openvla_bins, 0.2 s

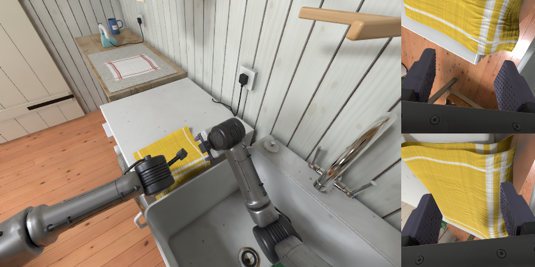R 16 51 662, -35 29 89, 48 87 -10, 70. L -152 141 573, -28 27 92, 48 87 -11, 70. Base. Head -25 45. Camera 1435, 0 -70 -71

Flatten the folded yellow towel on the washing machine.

124 124 127 128 128 128 189 127 122 130 130 127 129 189 128 128 128 128 128
